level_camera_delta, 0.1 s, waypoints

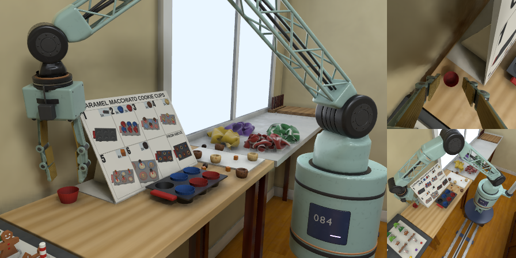R -334 311 847, 1 99 17, 100 0 -5, 70. Base. Camera 397, 0 21 98, 100 -2 0

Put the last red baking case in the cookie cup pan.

R500519500500500500500
